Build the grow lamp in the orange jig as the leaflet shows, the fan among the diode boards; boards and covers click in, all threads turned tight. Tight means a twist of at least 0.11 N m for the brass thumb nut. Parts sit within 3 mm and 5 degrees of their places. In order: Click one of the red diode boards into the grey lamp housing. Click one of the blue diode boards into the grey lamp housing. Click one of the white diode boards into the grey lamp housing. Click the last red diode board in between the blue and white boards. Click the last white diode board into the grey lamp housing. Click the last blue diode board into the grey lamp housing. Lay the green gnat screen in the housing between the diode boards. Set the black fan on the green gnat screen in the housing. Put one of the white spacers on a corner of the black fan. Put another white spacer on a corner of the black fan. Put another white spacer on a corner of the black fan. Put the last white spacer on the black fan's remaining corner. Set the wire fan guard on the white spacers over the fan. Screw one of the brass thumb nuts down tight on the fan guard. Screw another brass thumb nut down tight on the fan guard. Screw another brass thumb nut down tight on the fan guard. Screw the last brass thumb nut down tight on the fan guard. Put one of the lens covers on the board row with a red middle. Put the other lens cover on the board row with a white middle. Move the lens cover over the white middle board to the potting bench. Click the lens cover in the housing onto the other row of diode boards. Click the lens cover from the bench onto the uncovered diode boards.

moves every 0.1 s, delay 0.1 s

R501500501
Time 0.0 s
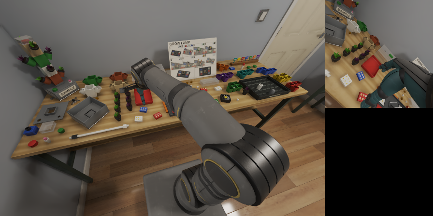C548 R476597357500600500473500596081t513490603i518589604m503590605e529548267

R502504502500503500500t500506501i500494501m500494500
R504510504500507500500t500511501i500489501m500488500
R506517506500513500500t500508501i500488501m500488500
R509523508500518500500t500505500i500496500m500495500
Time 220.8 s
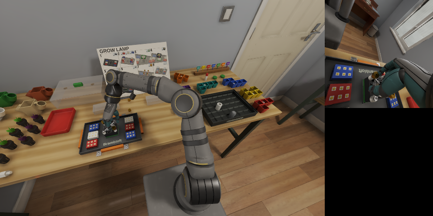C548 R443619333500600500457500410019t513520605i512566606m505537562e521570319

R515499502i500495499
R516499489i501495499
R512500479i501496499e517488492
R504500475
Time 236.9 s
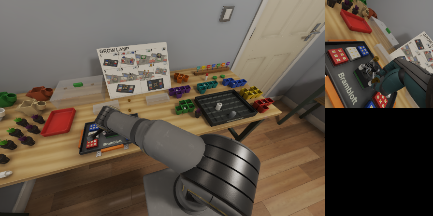C548 R444621328500600501450499586003t511528604i514550605m505537553e520549263

R501499501500505500500t513536478
R501499501500504500500
R501499501500504500500
R501499501499504500500
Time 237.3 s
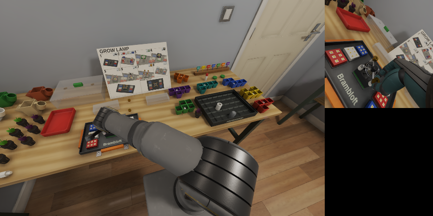C548 R444621328500600501454499589003t510528604i514550605m505537553e520549263

R501499501499505500500
R501499501500504500500
R501499501500504500500
R501500501500504500500
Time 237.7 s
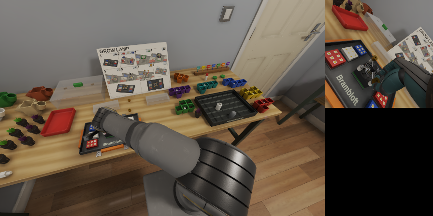C548 R444620328500600501458499591003t510528604i514550605m505537553e519549262

R501499501500505500500
R501499501500505500500t515537478
R501499501500505500500
R501499501499505500500
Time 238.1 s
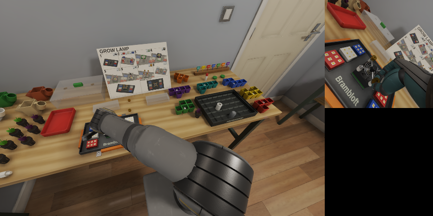C548 R444621328500600501463499593003t511528604i514550605m505537553e517550261

R501500501499505500500
R501500501500505500500
R501499501500499500500
hold
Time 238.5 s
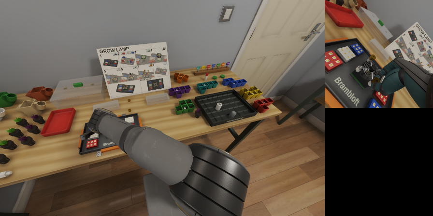C548 R444621328500600500466500594004t512528604i514550605m505537553e516550261

R501500501
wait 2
R500499501t511528487i505476488
R500498501t504509498i501492498
Rt500499500i500501500
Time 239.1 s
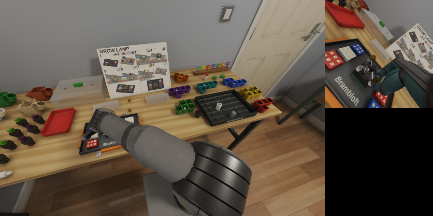C548 R444621328500600500464500593004t512527604i513550605m505537553e517550261

R501498500t500499500
R501498500t501499500i500502500
Rt501499500i500502500
Rt502494500i500506500m500500502
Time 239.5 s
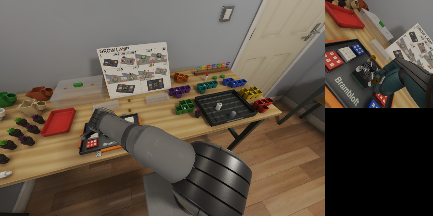C548 R444620328500600500464500593008t511525605i513553606m505537553e517550261

Rt501493499i499507499m500500505
Rt501496500i499505500m500500506
R501497502i499501500m500500505
R501485504500499500500t500499500i500502500m500500505
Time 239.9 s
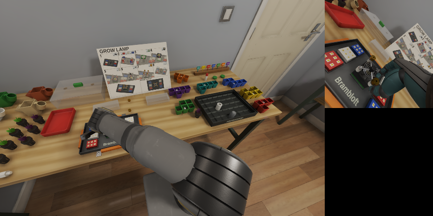C548 R444620328500600500464500593017t512519604i513559605m505537558e517550261

R501473508500497500500i500501500m500499503
R502470524500491500500m500500503
R503476543500485500500
R504486557500481500500m500500501
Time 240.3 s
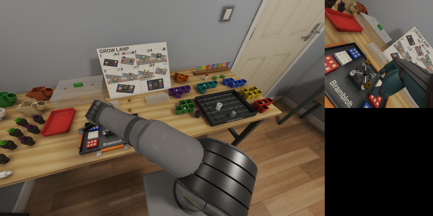C548 R444611333500600500458500591018t512518604i513561605m505536562e521548269

R504493562500479500500
R504498563500478501500
R503500564500477501500
R503501564500477500500
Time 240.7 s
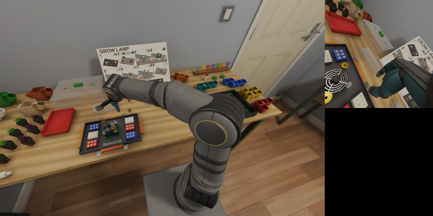C548 R445608355500600500435500576018t512518604i513561605m505536562e530553297

R503501564500478500500
R504502563501478500500
R504504560501479501500
R504509550501482501500
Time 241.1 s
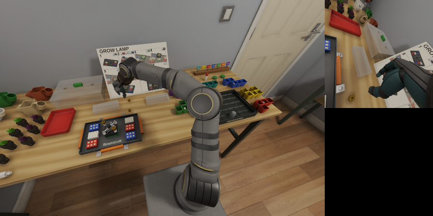C548 R446609378500600500416500555018t512518604i513561605m505536562e529569319

R503513538500487500500
R502510521501493500500
R501504509501497500500
hold
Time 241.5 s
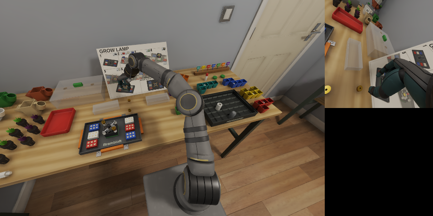C548 R447613390500600500409500542018t512518604i513561605m505536562e525578326

hold
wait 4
R500499499
hold
hold
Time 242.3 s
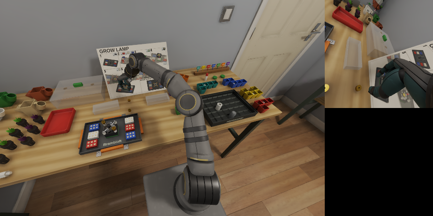C548 R447613390500600500409500541018t512518604i513561605m505536562e525578326

hold
R500510500
R500522500
R501535500499500500500e510509506
R501541500e510511507
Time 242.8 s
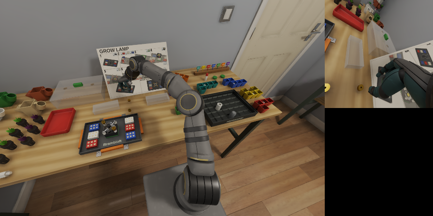C548 R446619390500600500409500541018t512518604i513561605m505536562e527579327

R501539500e509511507
R500532499
R501523500
R501516500
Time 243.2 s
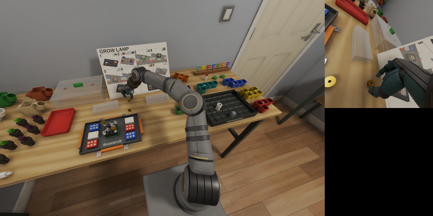C548 R446632390500600499409500541018t512518604i513561605m505536562e529583329

R500509500
hold
hold
hold
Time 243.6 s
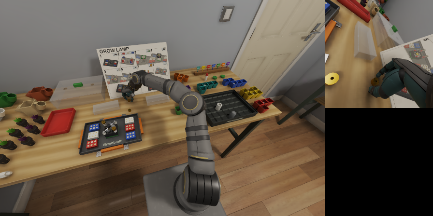C548 R446635390500600500409500541018t512518604i513561605m505536562e529583329

R501499500t500502500i500497500
Rt500504500i500495500
R501500500i500495500
Rt500504501i500495500
Ri500495500
Rt500504500i500495500
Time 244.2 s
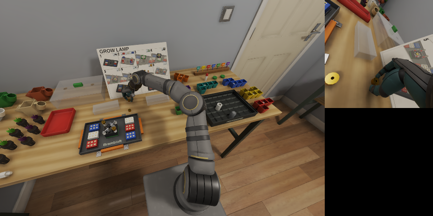C548 R447635390500600500409500541011t513522605i513555605m505536562e529583329

Rt500505500i500494500
Rt500506500i501495500
Rt500502499i500497499
Rt501506498i501494498m500500499
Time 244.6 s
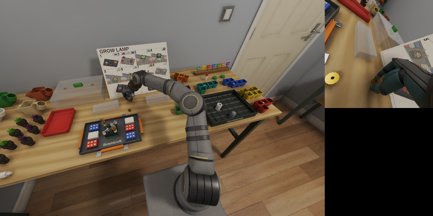C548 R447635390500600500409500541006t512525605i513551606m505536562e529583329

Rt501510496i502490496m500500497
R501497500t501511496i502489496
R501484500t501512497i502489496m500500497
R501469500m500500497
